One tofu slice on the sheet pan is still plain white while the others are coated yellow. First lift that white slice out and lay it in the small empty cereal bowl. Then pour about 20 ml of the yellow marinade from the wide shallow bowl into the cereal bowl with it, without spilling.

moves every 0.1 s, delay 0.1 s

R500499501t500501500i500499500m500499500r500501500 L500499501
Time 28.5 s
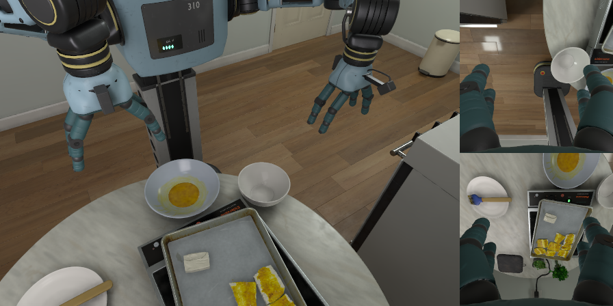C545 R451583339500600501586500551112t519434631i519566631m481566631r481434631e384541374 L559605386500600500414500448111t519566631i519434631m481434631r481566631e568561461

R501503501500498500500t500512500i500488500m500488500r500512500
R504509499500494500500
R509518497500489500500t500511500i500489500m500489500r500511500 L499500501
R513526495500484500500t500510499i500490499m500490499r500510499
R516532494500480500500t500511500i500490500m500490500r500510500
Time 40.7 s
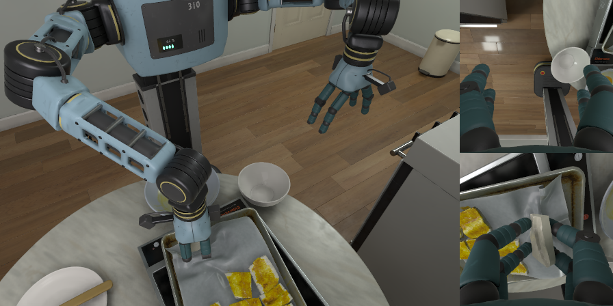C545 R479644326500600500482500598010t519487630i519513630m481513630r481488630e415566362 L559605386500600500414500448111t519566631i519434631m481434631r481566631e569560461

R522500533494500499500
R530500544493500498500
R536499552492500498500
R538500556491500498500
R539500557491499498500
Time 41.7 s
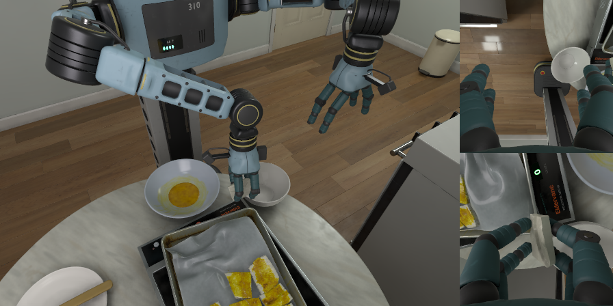C545 R508645365504597476482524595010t519487630i519513630m481513630r481488630e437558370 L559605386500600500414500448111t519566631i519434631m481434631r481566631e568561461

R536507553491499497500
R531516547492499497500
R523530535
R514542523
R506549512e516537509
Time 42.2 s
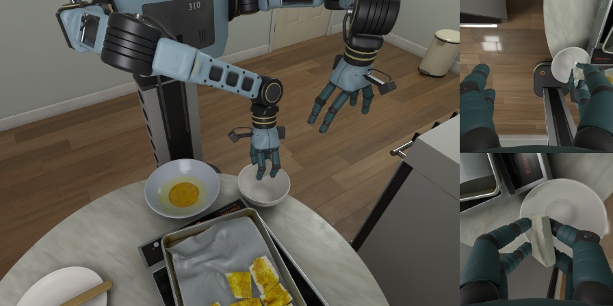C545 R521653382506594467482534592010t519487630i519513630m481513630r481488630e453564381 L559605386500600500414500448111t519566631i519434631m481434631r481566631e568561461

R501550505e510541504
R499543501e504540502
R498534501e500537500
R498526501
R498520500
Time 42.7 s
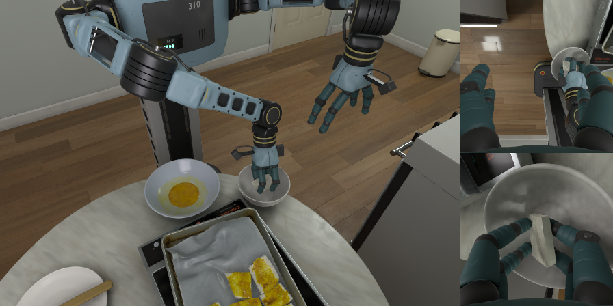C545 R521670383506594467482533593010t519487630i519513630m481513630r481488630e455579382 L559605386500600500414500448111t519566631i519434631m481434631r481566631e568560461

R498513499499500500500
hold
hold
hold
R499499501
hold
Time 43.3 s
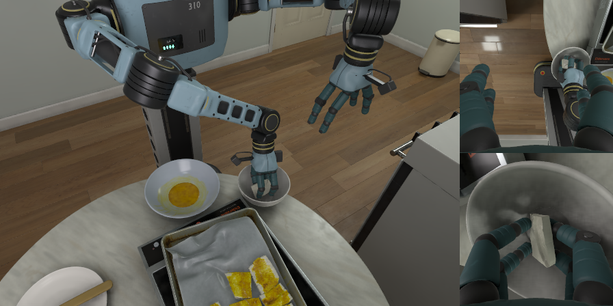C545 R521674383506594466482534592010t519487630i519513630m481513630r481488630e456581383 L559605386500600500414500448111t519566631i519434631m481434631r481566631e568561461

R499498501t500499500i500501500m500501500r500499501
R499497500t500495500i500505500m500506500r500494501
R499496500t500490501i500511501m500511501r500489501
R499496500t500489501i500511501m500511501r500488501
R498497501
R498497501t500496500i500505500
Rm500502500
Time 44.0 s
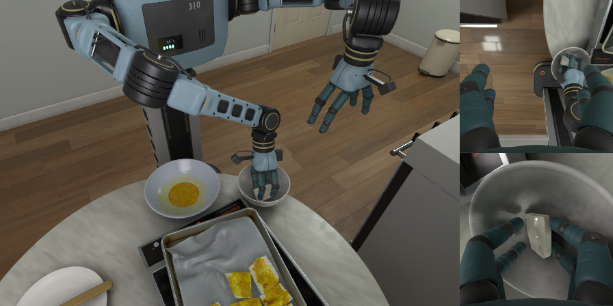C545 R521673383506594466482534592033t519475631i519524631m481524631r481476631e456580382 L559605386500600500414500448111t519566631i519434631m481434631r481566631e568561461

R499498501
R499494501
R499488502
R498478502
R498469502
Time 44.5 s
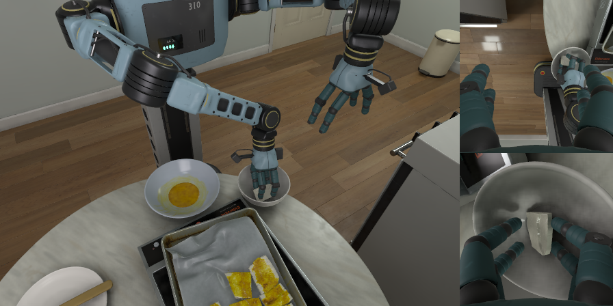C545 R521670384506594466482534592035t519475631i519526631m481525631r481475631e455578382 L559605386500600500414500448111t519566631i519434631m481434631r481566631e568561461

R495459501
R490451499
R483454498499496498500t500502500i500498500m500497500r500502500
R477469497498490496500i500497499m500496499r500503499
R470485497496483494500t500501500i500499500m500498500r500502500
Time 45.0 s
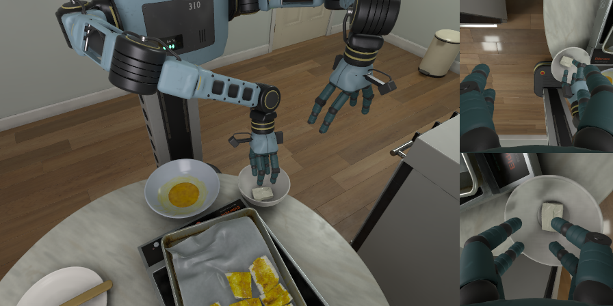C545 R518653384508594466481535592034t519475631i519525631m481524631r481476631e449567376 L559605386500600500414500448111t519566631i519434631m481434631r481566631e568561461

R462496496496479493500t500502499i500497499m500497499r500503499
R456501496495478493500t500503500i500497500m500498500r500502500e457483478
R452502496495478493500t500502500i500498500m500497500e454485480
R452503496495478492500t500501500m500498500r500502500e451488482
R452503496496478492500t500501500i500499500m500498500e444495482
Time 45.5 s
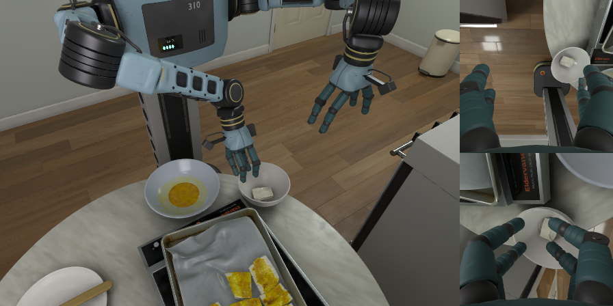C545 R503652382528589465460544580027t519478631i519522630m481521631r481479631e431560367 L559605386500600500414500448111t519566631i519434631m481434631r481566631e568561461

R452503497496478492500t500502500i500498500m500498500r500502500e434508482
R452503497496478493500t500501500i500499500m500501500r500500501e425519485
R452503496495478493500e415525491
R453502495495478492500t500499500r500499500e407526501
R453502495495478492500i500500501e403528514
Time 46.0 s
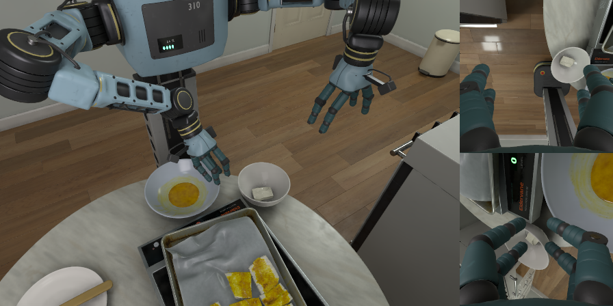C545 R484653380548583472442554561025t519480631i519521630m481520631r481479631e400566362 L559605386500600500414500448111t519566631i519434631m481434631r481566631e568561461

R453502495495478492500e403525527
R453503495495478492500e406522540
R453503495495478492500e412517550
R455503495495479492500e424518558
R460502496495481492500
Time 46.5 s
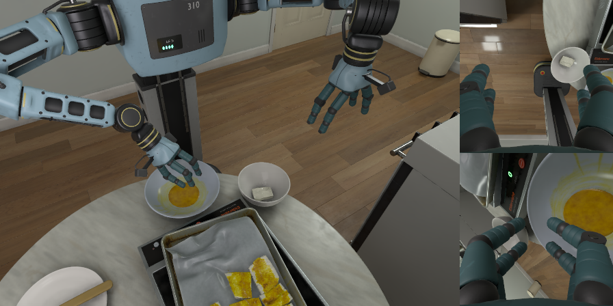C545 R463654378565575486433565535026t519479631i519521631m481521631r481479631e362575379 L559605386500600500414500448111t519566631i519434631m481434631r481566631e568561461

R464502496496482493500
R467501495496483493500
R466501494495483493500e474506541
R464501495495482493500e481499534
R460502495495481493500e485497530
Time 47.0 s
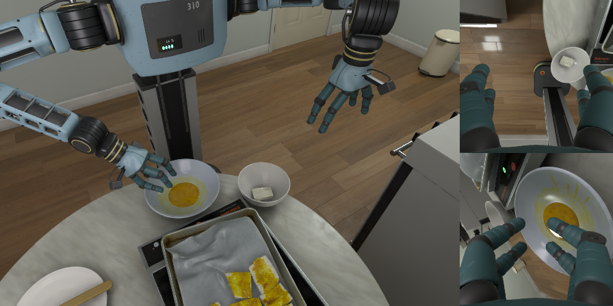C545 R450655377573568498433572517026t519479631i519521631m481521631r481479631e346579400 L559605386500600500414500448111t519566631i519434631m481434631r481566631e568561461

R459502495495479492500e489499524
R461501496495477491500e493500516
R465502496495478490500e498500505
R472506498496480491500e502500495
R481512500496485494500e506500486
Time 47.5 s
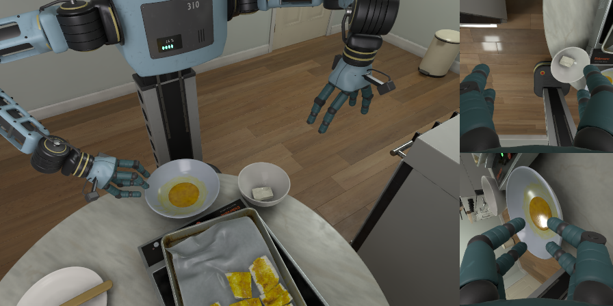C545 R434656375578560516440580493026t519479631i519521631m481521631r481479631e343579406 L559605386500600500414500448111t519566631i519434631m481434631r481566631e568561461

R493517502498490497500e509498478
R502518504e511498476
R505513504
hold
R501502502
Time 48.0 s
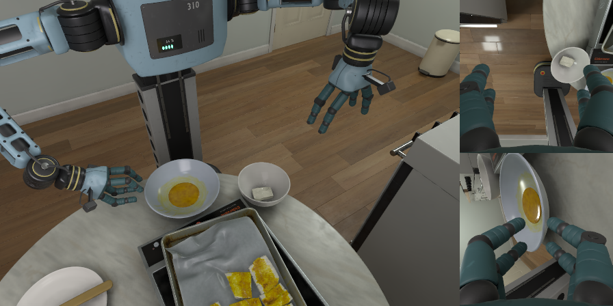C545 R432662375579557523445582484026t519479631i519521631m481521631r481479631e346579399 L559605386500600500414500448111t519566631i519434631m481434631r481566631e568561461

hold
hold
hold
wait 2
R502499501
hold
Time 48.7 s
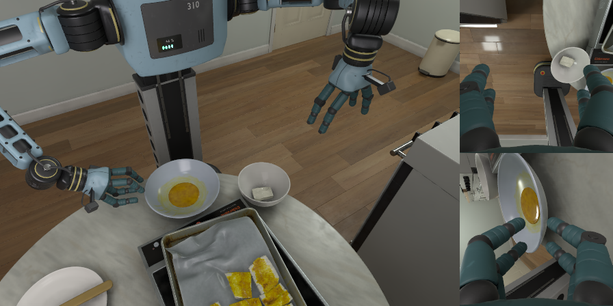C545 R432662375578557523445582484026t519479631i519521631m481521631r481479631e346579399 L559605386500600500414500448111t519566631i519434631m481434631r481566631e568561461

hold
hold
R505506503
R510513505
R516519506
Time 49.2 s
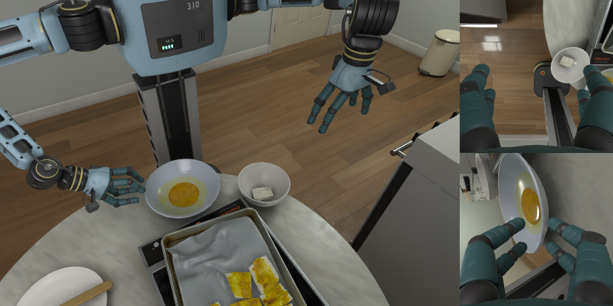C545 R433663376579557523445582484026t519479631i519521631m481521631r481479631e347579397 L559605386500600500414500448111t519566631i519434631m481434631r481566631e568561461

R518522506
R517521507e520505474
R514518506e516507481
R510512505e509507491
Re505505495
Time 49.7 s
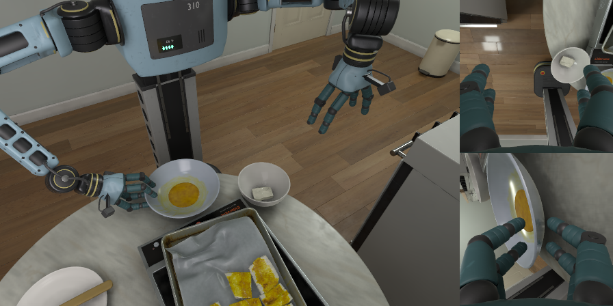C545 R440672378578557523445582484026t519479631i519521631m481521631r481479631e354581387 L559605386500600500414500448111t519566631i519434631m481434631r481566631e568561461

hold
Rt500504500i500494500m500495500r500504500
hold
Rt500504500i500494500r500504500
Rt500505500i500494499m500495500r500504500
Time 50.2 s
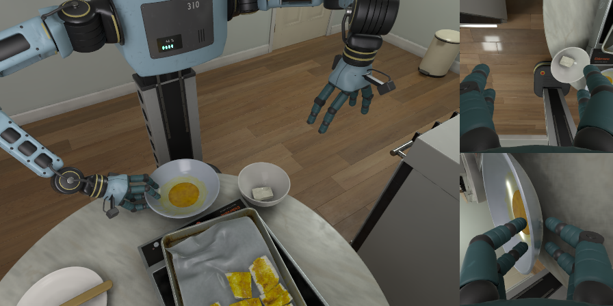C545 R440673378578558523445582484018t519482631i519517631m481517631r481482631e354581387 L559605386500600500414500448111t519566631i519434631m481434631r481566631e568561461

Ri500494500m500495500r500504500
Rt500504500i500495500r500504500
Rt500505500i500501500m500495500r500504500
R500499501i500501499m500495500r500504500
Rt500505500m500495500r500504500
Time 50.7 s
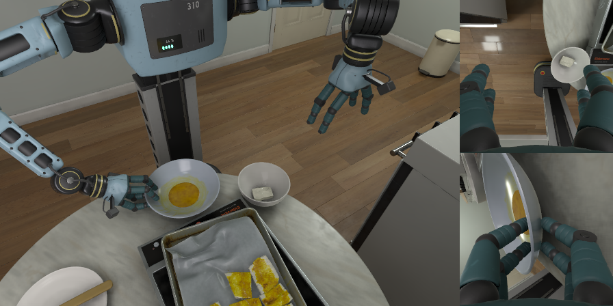C545 R440673378578558523445582484008t519488631i519513632m481512631r481487631e354581387 L559605386500600500414500448111t519566631i519434631m481434631r481566631e568561461

Rt500505500m500501500r500504500
Rt500505500r500504500
Rt500504500m500501499r500504500
Rt500501500m500497499r500501500
Rt500510494i500484493m500481491r500515492
Rt500519488i500470483m500467480r500528481
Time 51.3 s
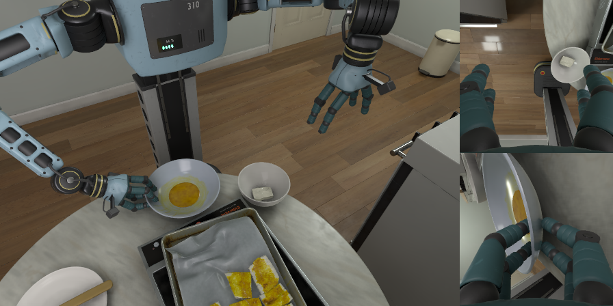C545 R440672378578558523445582484003t519494631i519514631m481512631r481492631e354581387 L559605386500600500414500448111t519566631i519434631m481434631r481566631e568561461

Rt500526482i500462473m500460470r500536471
Rt500524483i500464475r500535472
Ri500465475
Rm500462472
hold
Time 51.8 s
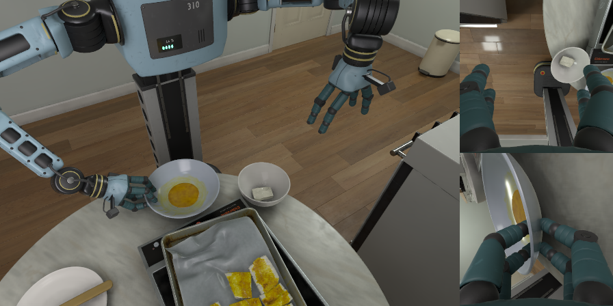C545 R440673378578558523444582484000t519496630i519510629m481509630r481494630e354581387 L559605386500600500414500448111t519566631i519434631m481434631r481566631e568561461

hold
hold
hold
R500498501
hold
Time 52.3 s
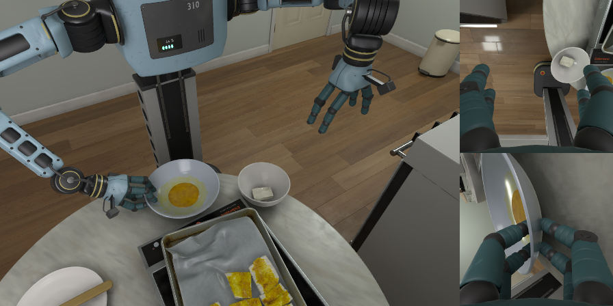C545 R440673378578558523444582484000t519496630i519510629m481509630r481494630e354581387 L559605386500600500414500448111t519566631i519434631m481434631r481566631e568561461

R500498501500500499500
hold
hold
hold
R500492501
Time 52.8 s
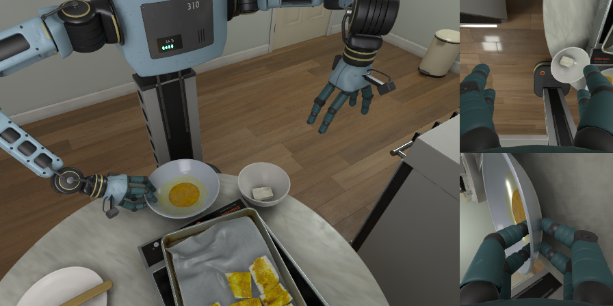C545 R440673378578558523445582484000t519496630i519510629m481509630r481494630e354581387 L559605386500600500414500448111t519566631i519434631m481434631r481566631e568561461

R500486501
R500477501
R500471501
R500463501
R501457501
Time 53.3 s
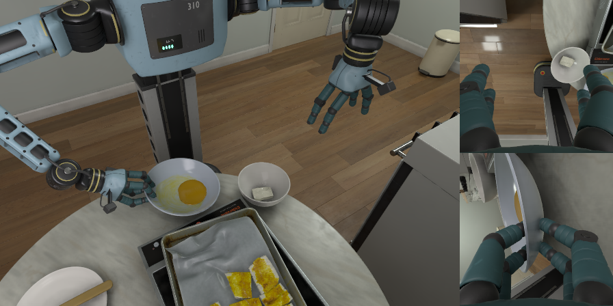C545 R440664378578558523444581484000t519495630i519509629m481509630r481493630e350578392 L559605386500600500414500448111t519566631i519434631m481434631r481566631e568561461

R506454502i500467476m500463473r500536470
R512455502500501500500
R521462503499502504500
R528468503498504508500
R535474504498505511500
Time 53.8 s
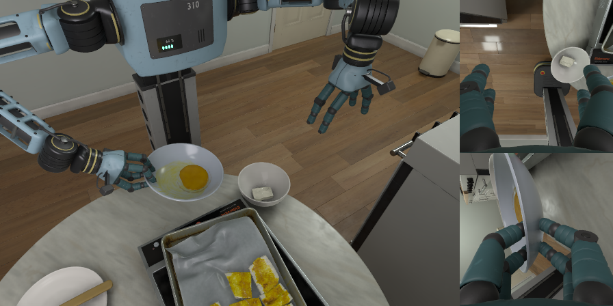C545 R445648378575563521439578484000t519495630i519509629m481509630r481493630e346575398 L559605386500600500414500448111t519566631i519434631m481434631r481566631e568561461

R541477504498507513500
R544478505497507513500
R546478504497507513500
R545479504497507512500
R542480503497507512500t500525483i500467478
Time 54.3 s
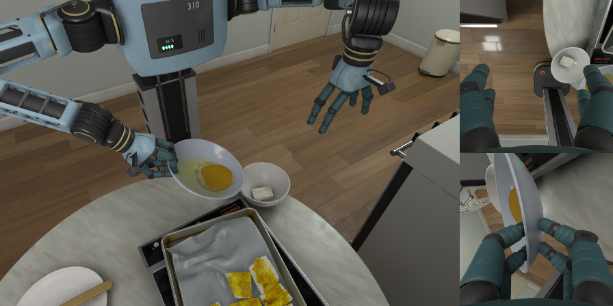C545 R463641379561578513423562487000t519495630i519509629m481509630r481493630e356578384 L559605386500600500414500448111t519566631i519434631m481434631r481566631e568561461

R534483503497506510500
R525486503498504507500
R515491503499503503500
hold
hold
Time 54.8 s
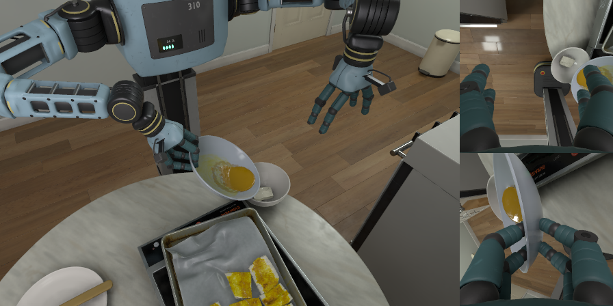C545 R473636379552585507416553490000t518495630i519509629m481508630r481493630e368578374 L559605386500600500414500448111t519566631i519434631m481434631r481566631e568560461

R499498501500500498500
hold
hold
R500498501500500498500
Rm500464474r500537469
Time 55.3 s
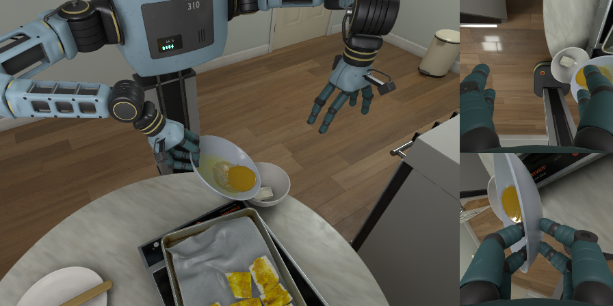C545 R473636379553585507416553490000t518495630i519509629m481508630r481493630e368578374 L559605386500600500414500448111t519566631i519434631m481434631r481566631e568561461

hold
hold
R502494502500500501500
R504489503500500503500
R506487503500500505500
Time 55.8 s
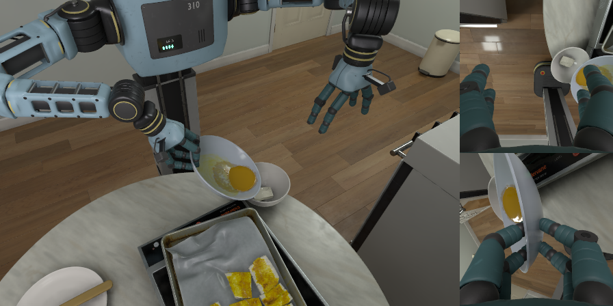C545 R473635379551586507415552490000t518495630i519509629m481509630r481494630e369578373 L559605386500600500414500448111t519566631i519434631m481434631r481566631e568561461

R507488503499500506500
R506490502499500505500e518500491
R506491502499500505500e517502492
R505492502499500504500e516500493
R505492502499500504500
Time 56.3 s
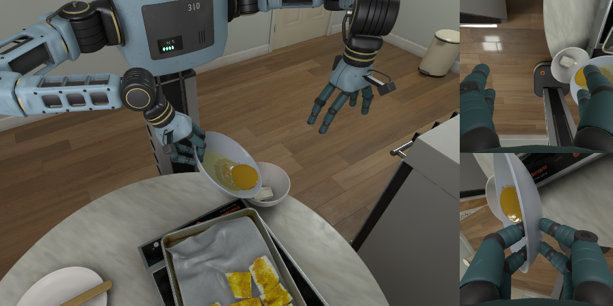C545 R476631380543590506411544489000t518495630i519509629m481509630r481494630e376578369 L559605386500600500414500448111t519566631i519434631m481434631r481566631e568560461

R504493502499500503500
R504491502500500503500
R504492502500500503500
R504492502500500503500
R504493502499500503500
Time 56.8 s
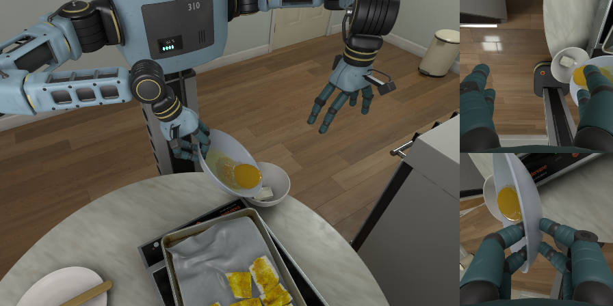C545 R478629380537593506408538489000t518495630i519509629m481509630r481494630e381576366 L559605386500600500414500448111t519566631i519434631m481434631r481566631e568561461

R503493502499500502500i500468479r500537468
R503494502499500502500
R502494501
R502495501500500501500
R502495501
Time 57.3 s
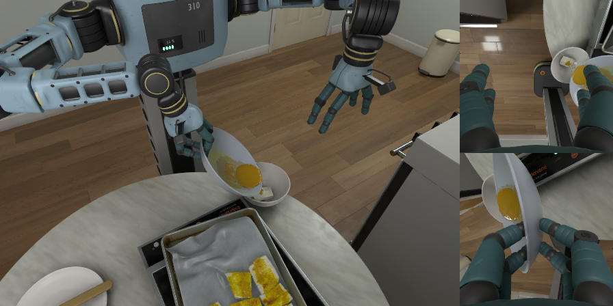C545 R479628380533594505407534489000t518495630i519509629m481509630r481494630e385575365 L559605386500600500414500448111t519566631i519434631m481434631r481566631e568561461

R501496501500500500500
R501497501500500500500
hold
hold
hold
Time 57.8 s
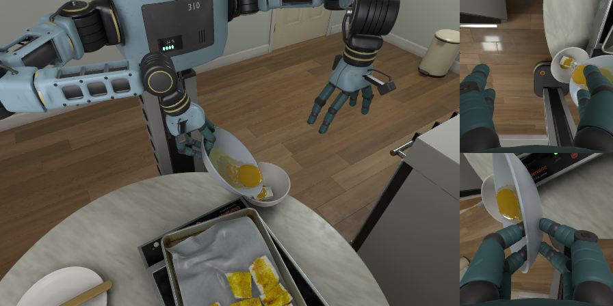C545 R480627380532595505406532489000t518495630i519509629m481509630r481494630e387575365 L559605386500600500414500448111t519566631i519434631m481434631r481566631e568561461

hold
hold
R498498502
Rm500464475r500537467
hold
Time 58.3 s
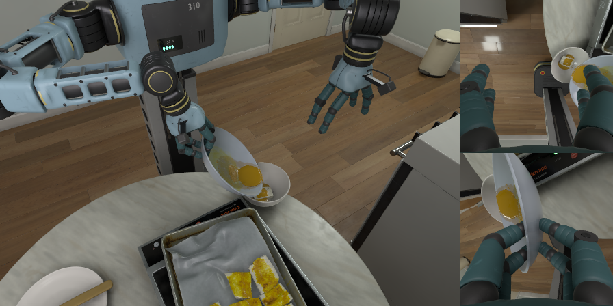C545 R479627380532595505406532489000t518495630i519509629m481509630r481494630e386575365 L559605386500600500414500448111t519566631i519434631m481434631r481566631e568561461

hold
hold
hold
hold
hold
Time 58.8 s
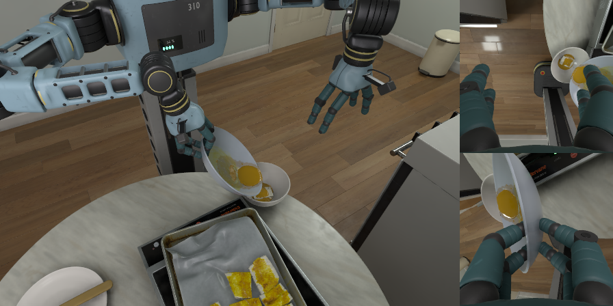C545 R479627380532595505406532489000t518495630i519509629m481509630r481494630e386575365 L559605386500600500414500448111t519566631i519434631m481434631r481566631e568561461

hold
hold
hold
hold
hold
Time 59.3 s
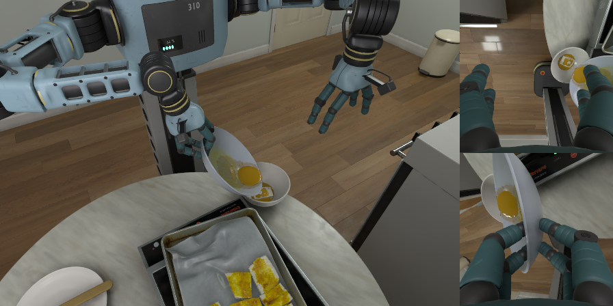C545 R479627380532595505406532489000t518495630i519509629m481509630r481494630e386575365 L559605386500600500414500448111t519566631i519434631m481434631r481566631e568561461

Ri500468480r500538466
hold
hold
hold
hold
